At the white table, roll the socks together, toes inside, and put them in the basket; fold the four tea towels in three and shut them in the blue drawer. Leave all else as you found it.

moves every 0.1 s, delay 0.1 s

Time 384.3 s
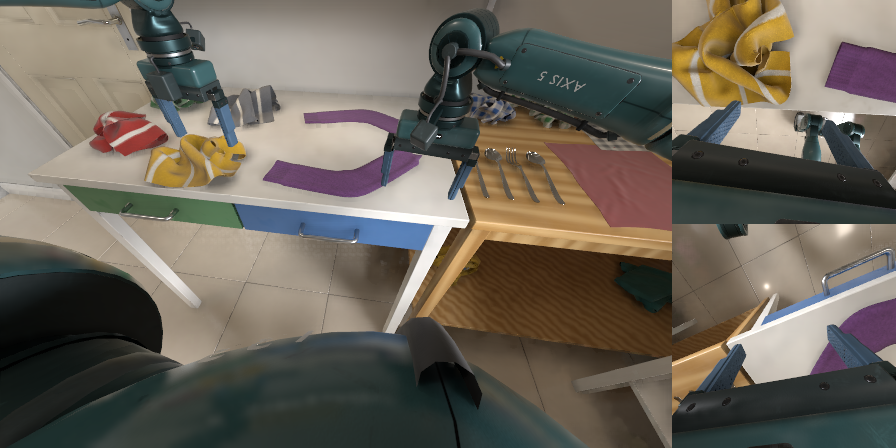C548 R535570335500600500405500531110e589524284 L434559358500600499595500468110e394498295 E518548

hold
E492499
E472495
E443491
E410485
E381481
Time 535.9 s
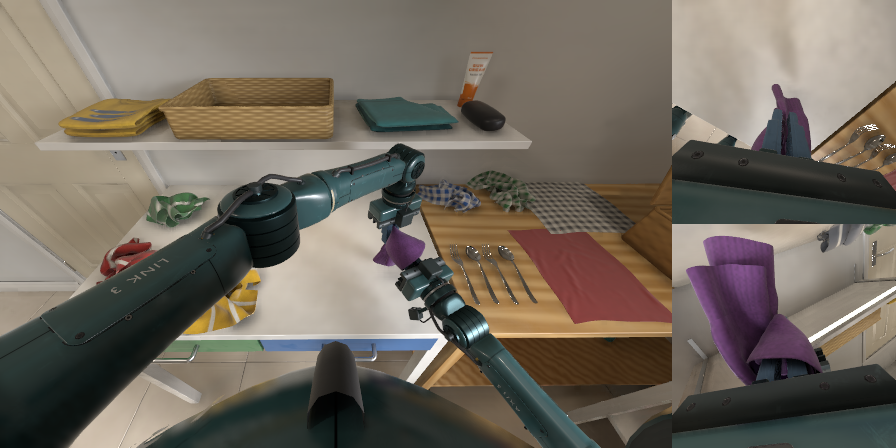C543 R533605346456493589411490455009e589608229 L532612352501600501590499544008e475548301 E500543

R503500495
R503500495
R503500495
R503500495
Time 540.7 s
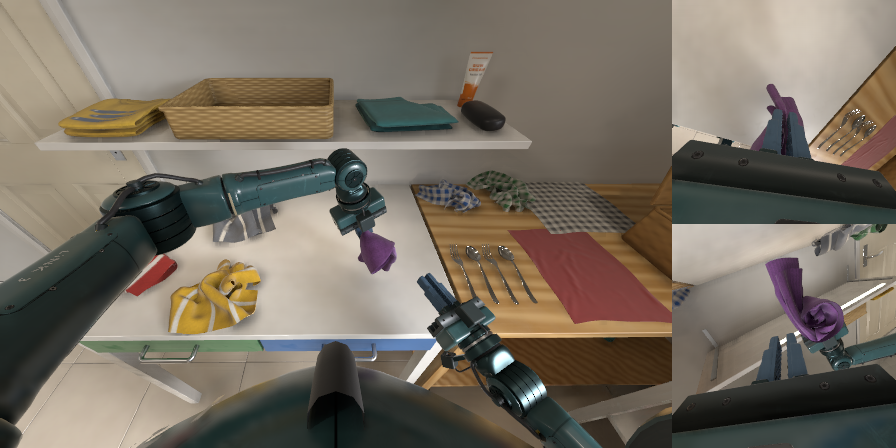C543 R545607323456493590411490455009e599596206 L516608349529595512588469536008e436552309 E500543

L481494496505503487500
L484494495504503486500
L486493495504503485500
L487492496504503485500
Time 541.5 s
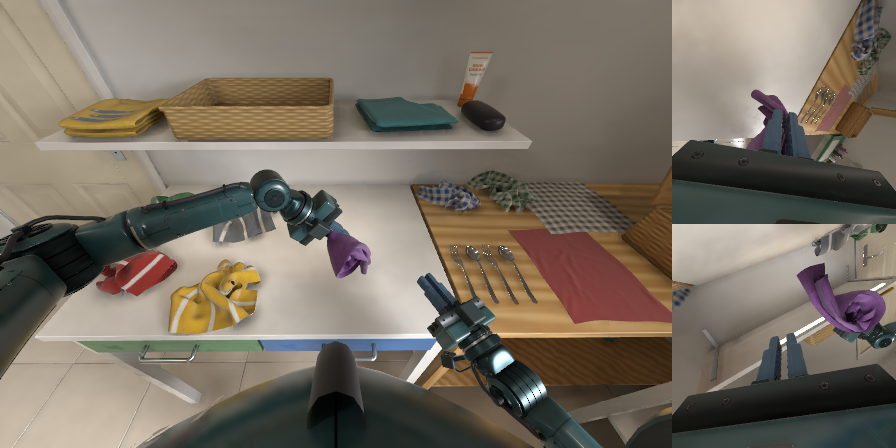C543 R545607323456493590411491455009e599596206 L503602345565573519570432523007e404561297 E500543

L487492495505502485500
L488493496505503485500
L487493496504503485500
L488493495504503485500
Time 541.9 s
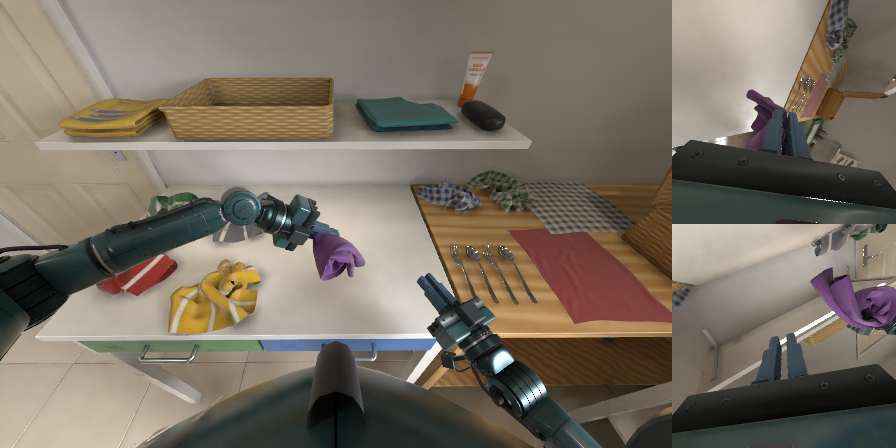C543 R545607323456493590411491455009e599596206 L498599343580557521554418516007e394566288 E500543

L488493495504503486500
L489494496504502487500
L491495498503501490500
L495497499502501493500
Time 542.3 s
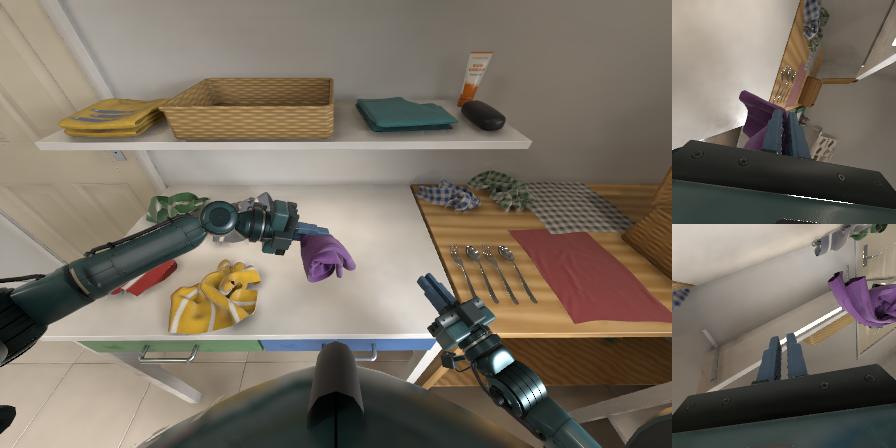C543 R545607323456493590411491455009e599596206 L492596342590539521538408510007e389573279 E500543

L498498499
L500500499
hold
hold
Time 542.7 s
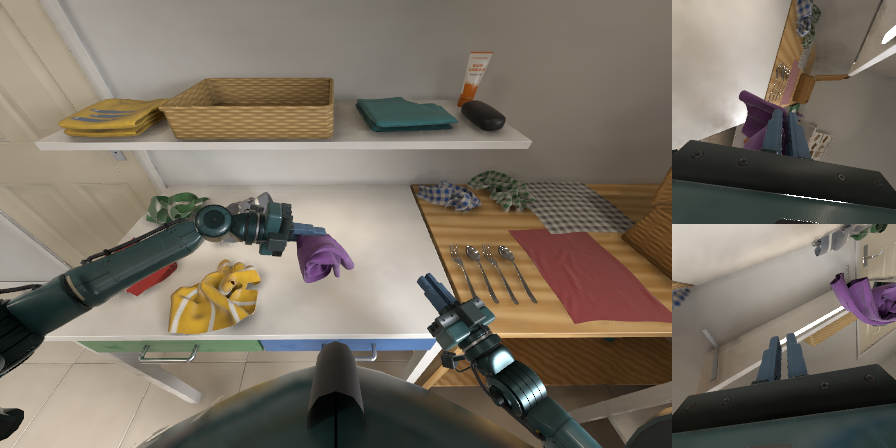C543 R545607323456493590411491456009e599597206 L491595341591535521534406508007e388575276 E500543

hold
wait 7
R500500500500500501500
R498499501499499503500
R496498503497499506500
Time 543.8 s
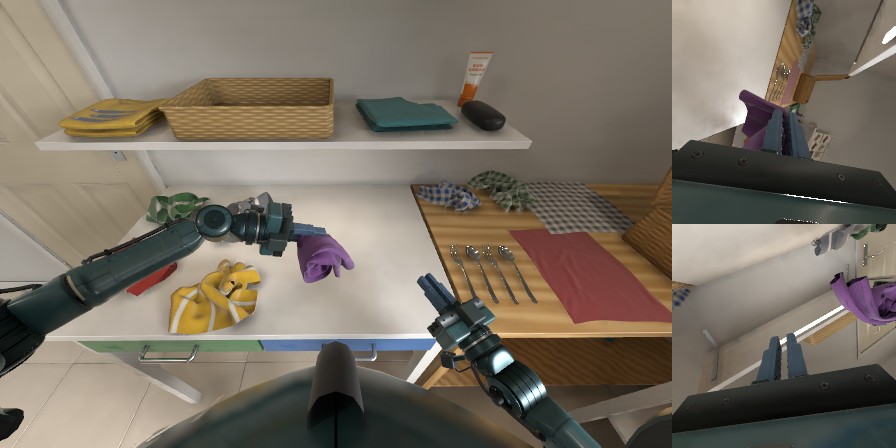C543 R545607323456493590411490455009e599597206 L492595341591535521534406508007e388575276 E500543

R494496505496498508500
R492495507495497511500
R490493509493496514500
R488493509491495517500e503503515
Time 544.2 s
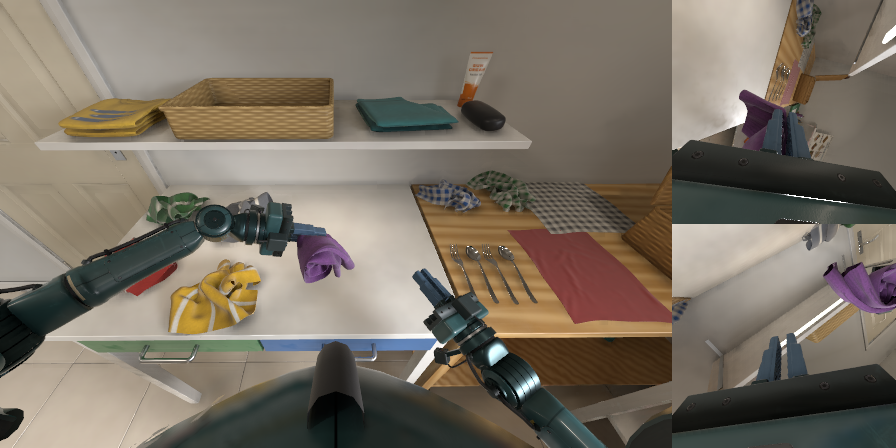C543 R542605326454493588415475453009e600597209 L492595341591535521534406508007e388575277 E500543

R486491510489494519500e504503517
R485490510487493521500e506502520 Le499498501
R483489511485492523500
R481489510483491524500
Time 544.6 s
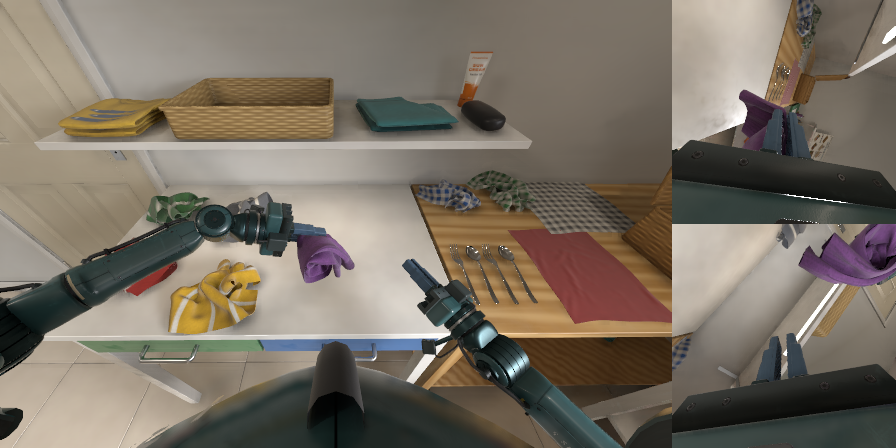C543 R536601330448493585431444453009e601598217 L492595341591535521534406508007e388575277 E500543

R480488510482491525500
R479488509479490526500
R478488508476490526500
R479489507474490525500e509492530
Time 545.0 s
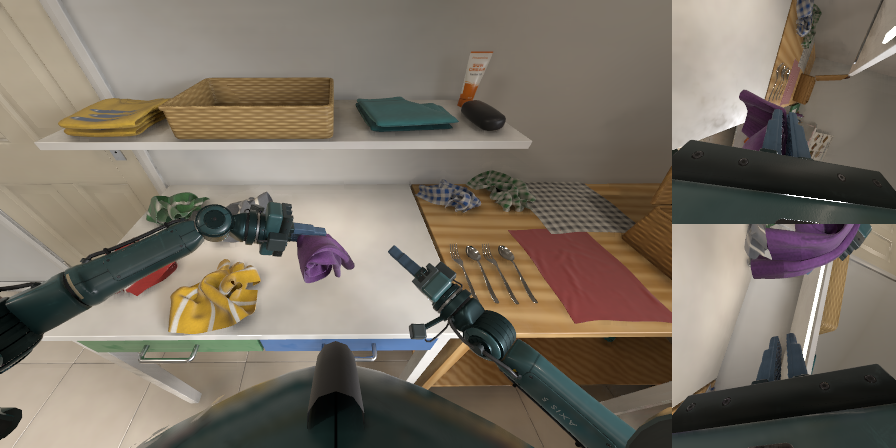C543 R527596334439496579464413467009e604598228 L492595341591535521534406508007e388574277 E500543

R479489505472490525500e511489532
R481491504470490525500e512486532
R481491502468491524500e511485531
R483492501466492522500e511482531
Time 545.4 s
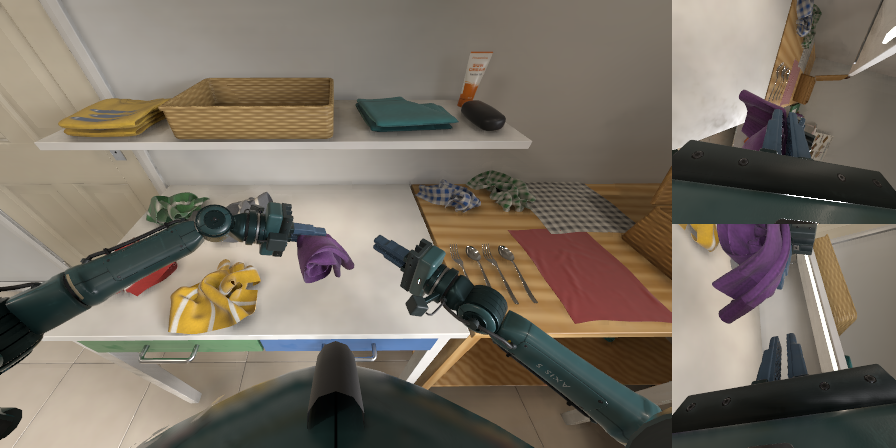C543 R518592336428502569502400505009e608595241 L492595341591535521534406508007e388575277 E500543

R485493499464493520500e511480529
R488495498462494519500e511479527
R490496497461496517500e510478525
R493497496460498515500e510476523
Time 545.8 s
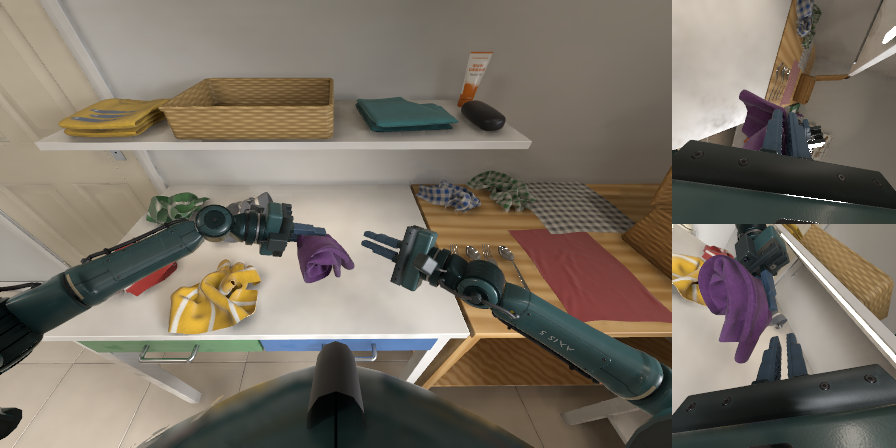C543 R512589335420514558525421555009e612587253 L492596341591535521534406508007e388574277 E500543

R496497495460501514500e510474521
R499498494461503512500e510474518
R501498494461504511500e509475515
R504498494461506509500e508474513
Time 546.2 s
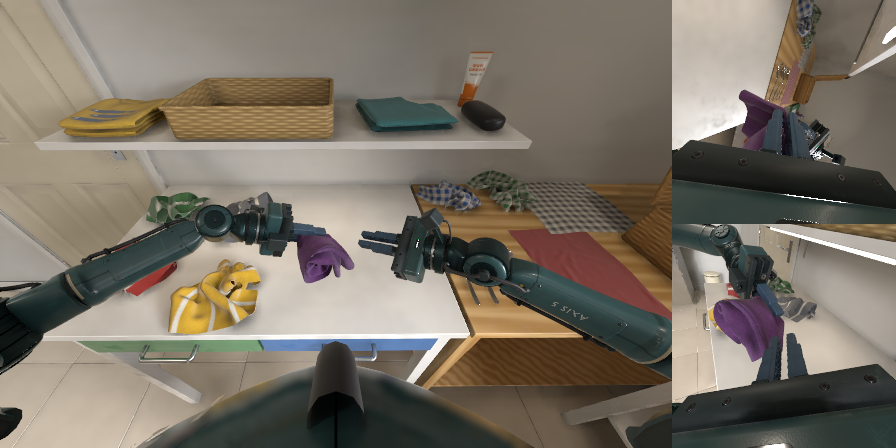C543 R511588333416529546538469587009e616577261 L492595341591535521534406508007e388574277 E500543

R506498494462508508500e508474511
R508498493464509507500e508475508
R509497493465510506500e507477506
R509497493467511505500e506479504
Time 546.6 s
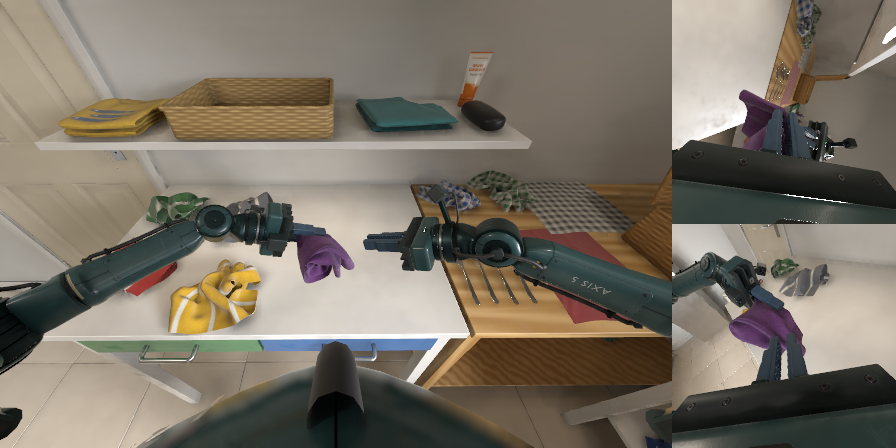C543 R513588330417542536548522585009e620566266 L492596341591535521534406508007e388575277 E500543

R510497493469511504500e505480503
R510496494471511504500e505481502
R510496494474511503500e505483500
R509496494476511503500e504484500
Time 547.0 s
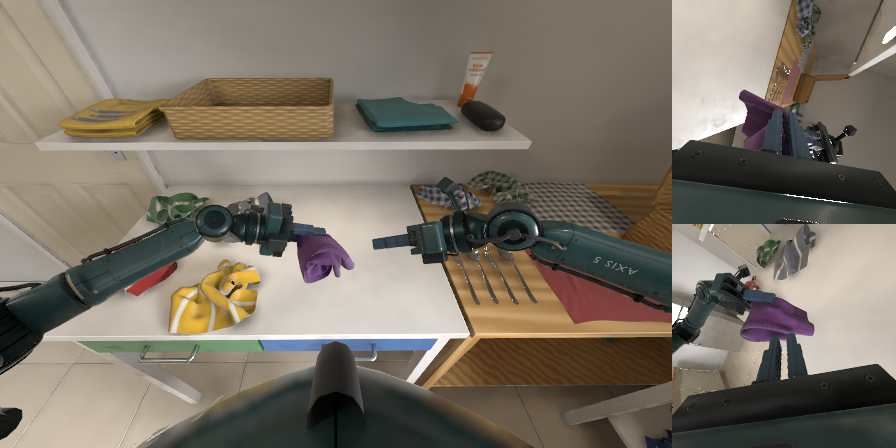C543 R517586328419552529558558558009e622558267 L492596341591535521534406508007e388575277 E500543

R509496494479510502500e503488499
R508496495481509502500e502491499
R506497496484508502500e502492499
R506497497487507501500e502491499
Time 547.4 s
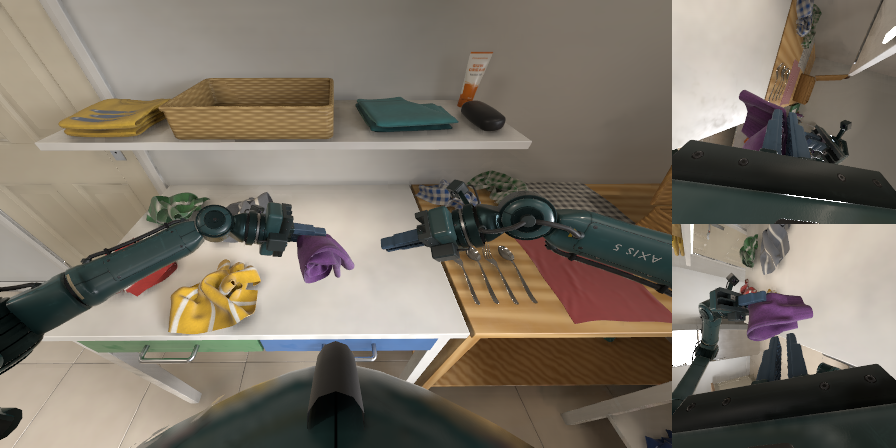C543 R521585325421557523562573529009e624552267 L492596341591535521534406508007e388575277 E500543

R505498497490506501500e501493499
R503498498493504501500e501496499
R501499499496502500500
hold
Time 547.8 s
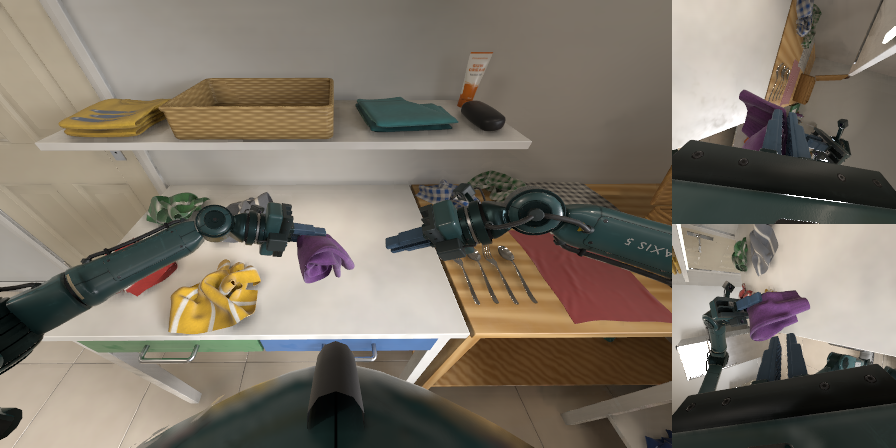C543 R523584324422559521563577515009e625550266 L492596341591535521534406508007e388575277 E500543

R500500500
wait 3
R498500500500500500505
R495500501500500500519
R491501501
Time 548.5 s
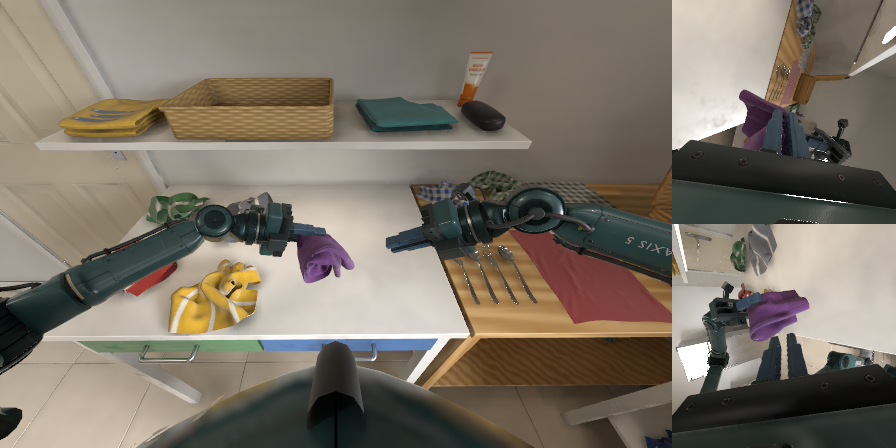C543 R523584324423560521563576514014e624549266 L492596341591535521534406508007e388575277 E500543

R488502502500500500520
R486502502
R485502502500500500520
R485502502
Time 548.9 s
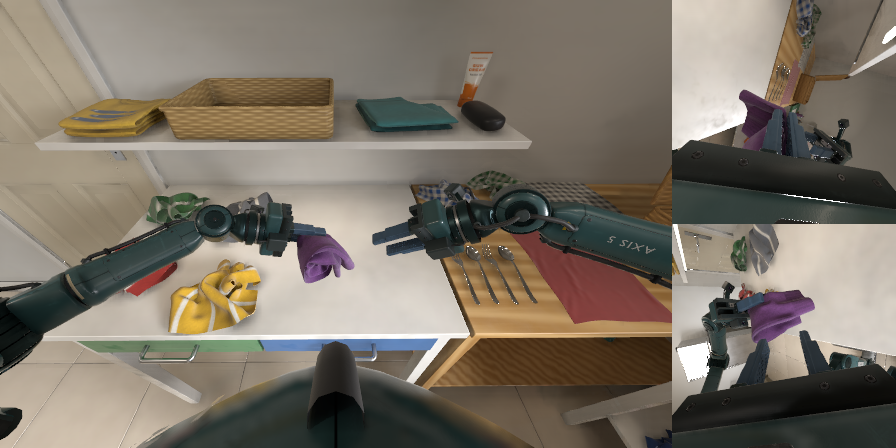C543 R518584325423560521563577514043e622551270 L492596341591535521534406508007e388575277 E500543

R485502502500500500521
R485502502
R486502503500500500521
R486502503
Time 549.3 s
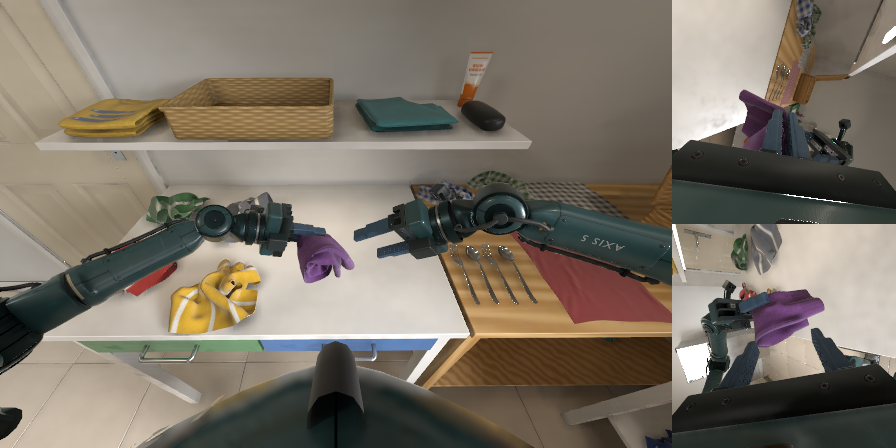C543 R512585326423560521563577514073e619552275 L492596341591535521534406508007e388574277 E500543

R485502502500500500519
R485501502e491500512
R487501502500501500509e493499510
R490501502
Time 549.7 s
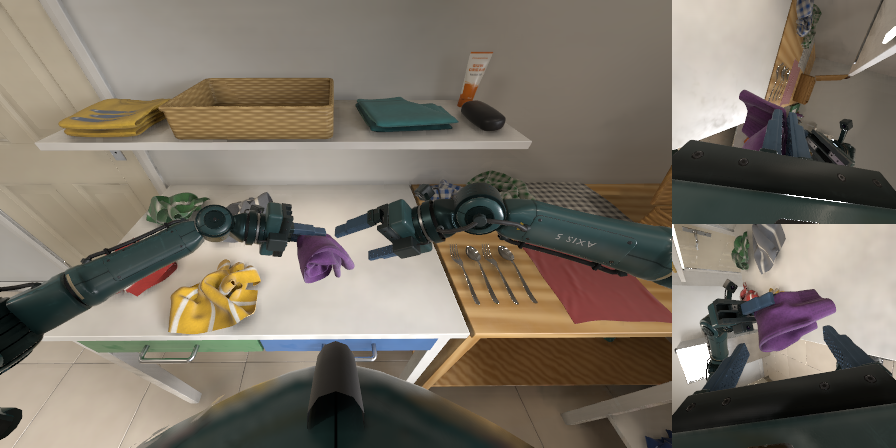C543 R505586327423560521563577514101e615553280 L492596341591535521534406508007e388574277 E500543

R494501501
hold
R499500500
hold
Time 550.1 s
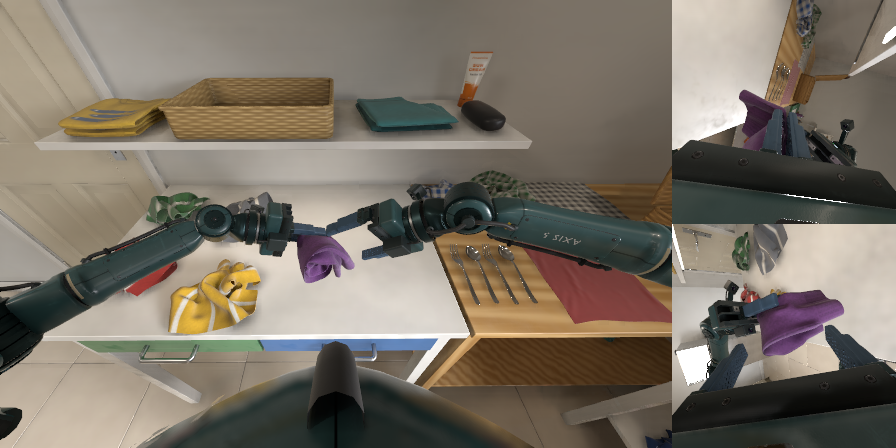C543 R502586328423560522563576513105e613553283 L492595341591535521534406508007e388574277 E500543

hold
R500502501502498500500
R499503502503497500500
R497505505506495499500
R495507507508494498500
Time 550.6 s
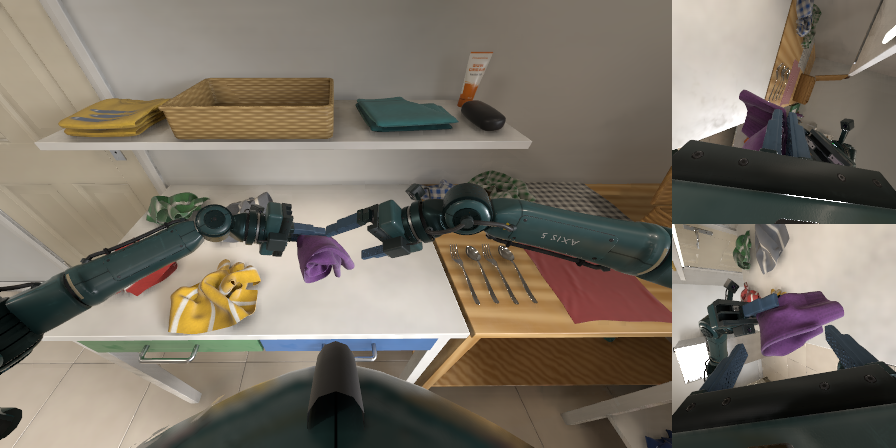C543 R502587328422559521563576517105e613554283 L492595341591535521534406508007e388574277 E500543

R494509508509493497500
R494508507509493497500
R492508505506495498500
R490507504
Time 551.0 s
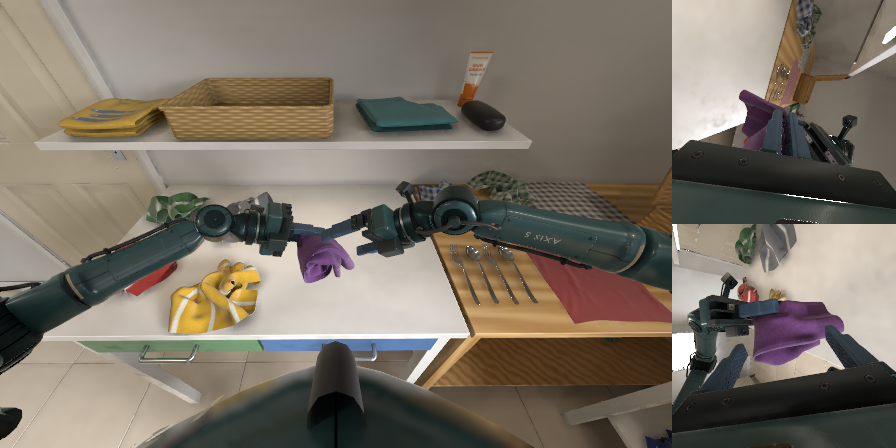C543 R500590331422560521563571532105e610555285 L492595341591535521534406508007e388574277 E500543

R489507503
R489507503
R489508502
R489508502
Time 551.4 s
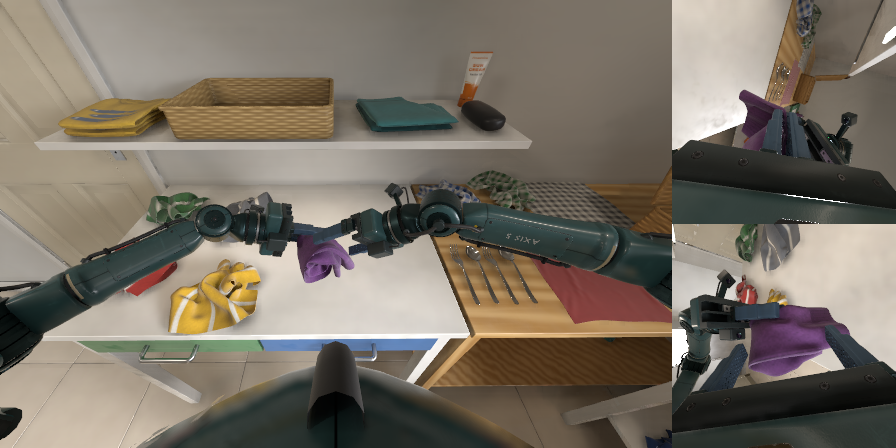C543 R495593332422560521563570534105e606557288 L492595341591535521534406508007e388574277 E500543

R489507503
R489506503500500500490
R488506502
R488505502500500500490
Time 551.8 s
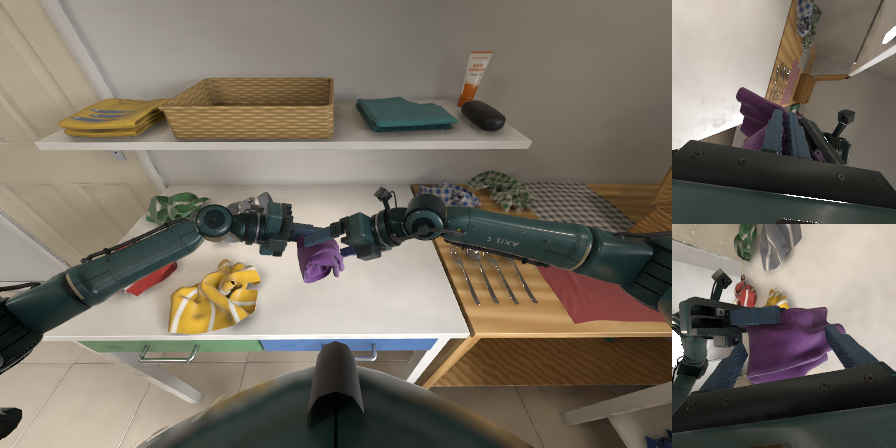C543 R491596333422560521563570534105e602560291 L492595341591535521534406508007e388574277 E500543

R488503502500500500490
R488502502500501500490e491499507
R491502501500500500490
R494501501
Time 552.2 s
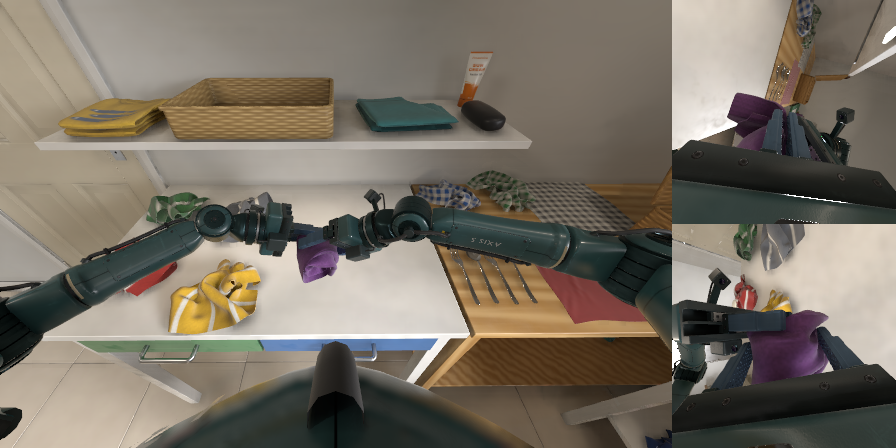C543 R485598334423560521563570534085e598561294 L492595341591535521534406508007e388574277 E500543

hold
hold
hold
hold
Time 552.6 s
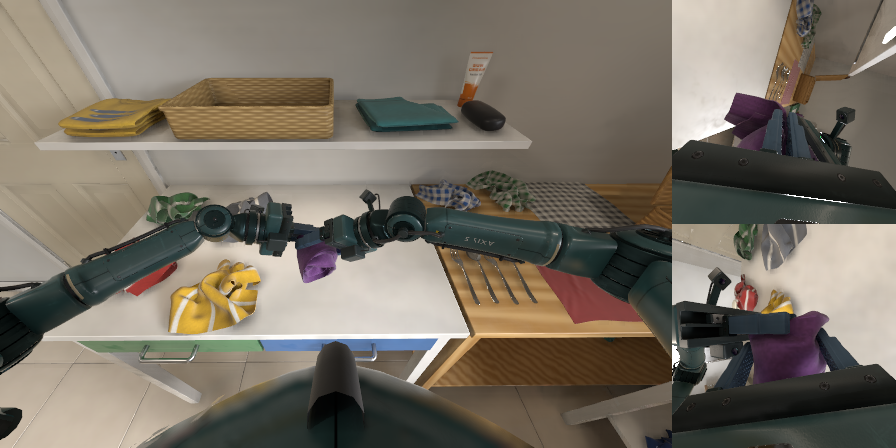C543 R484598334422560520563570534080e596561295 L492595341591535521534406508007e388574277 E500543

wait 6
R500500500500501500497
hold
hold
hold
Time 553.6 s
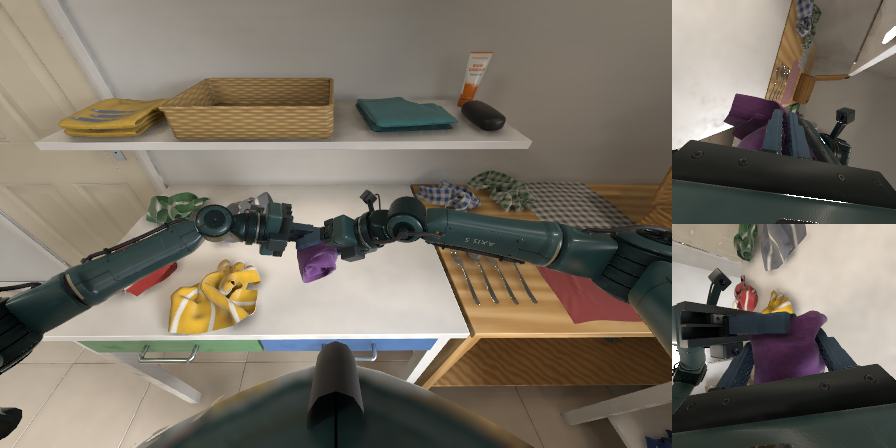C543 R484598334423560521563570533077e597561295 L492595341591535521534406508007e388574277 E500543

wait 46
R500500500500500500497
R499501500
R499501499500500500497
R499502499
R499502499500500500497
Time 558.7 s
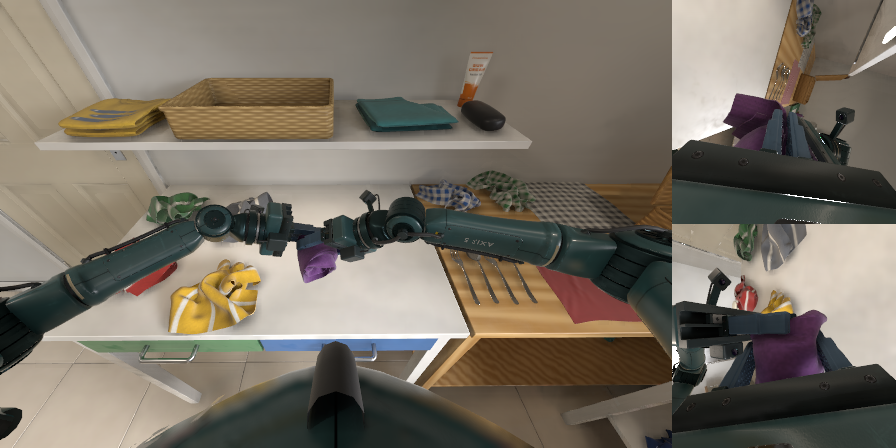C543 R484598334423560521563570534071e596561295 L492595341591535521534406508007e388574277 E500543

hold
R499501499500500500497
R498502499
R498502499500500500497
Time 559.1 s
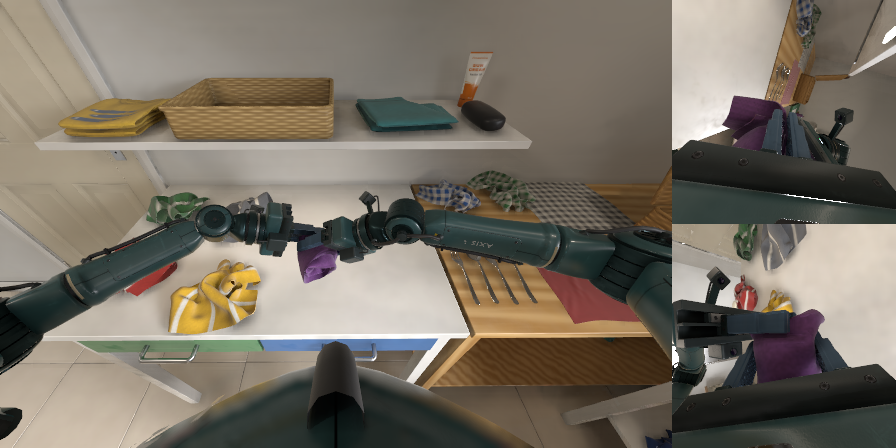C543 R483599334422559521563570533065e596561295 L492596341591535521534406508007e388575277 E500543

hold
R500500500500500500497
hold
R500500500500500500497
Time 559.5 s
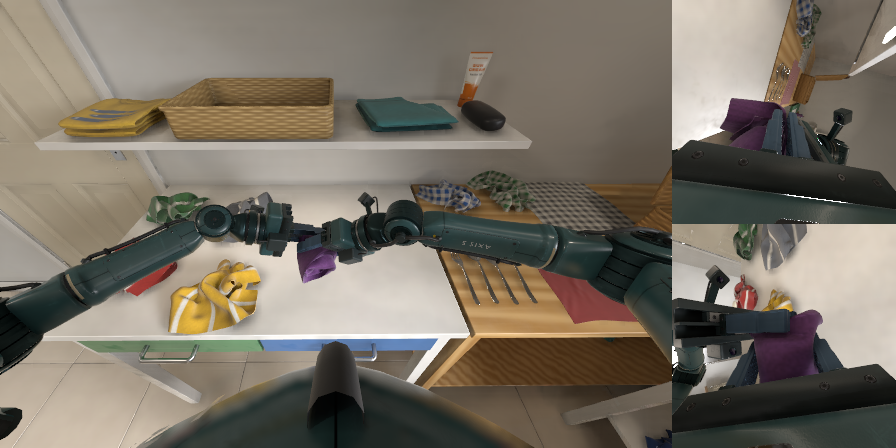C543 R483599334422559521563570534059e596562295 L492596341591535521534406508007e388575277 E500543

R500501500
R500501500500500500497
hold
R500500500500500500497
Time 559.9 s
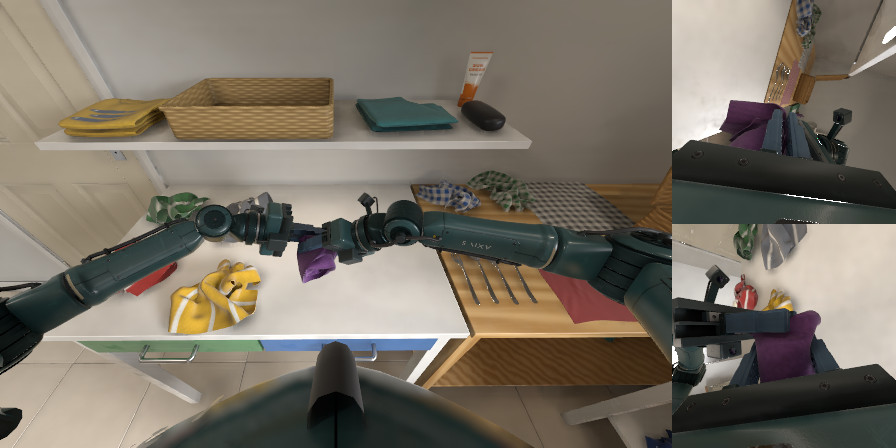C543 R483599334422559521563570534054e596562295 L492596341591535521534406508007e388575277 E500543

hold
R500500500500500500497
hold
R500501501500500500497
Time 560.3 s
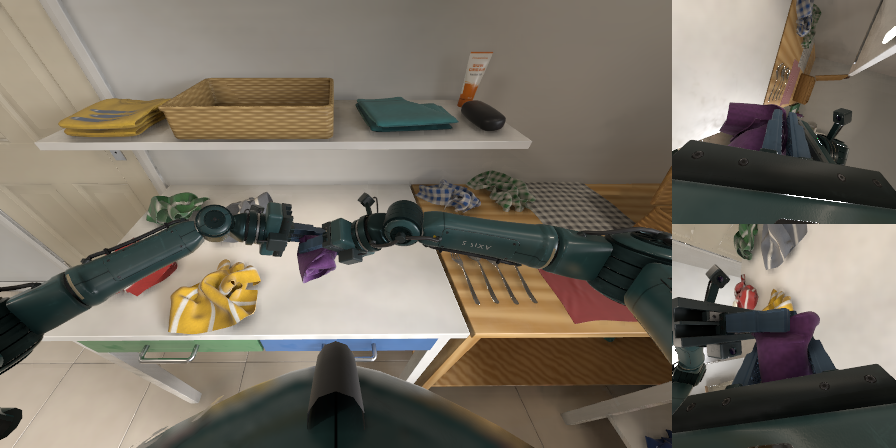C543 R483599334422559521563570534049e596562295 L492596341591535521534406508007e388575277 E500543

hold
R500500500500500500497
hold
R500500500500500500497
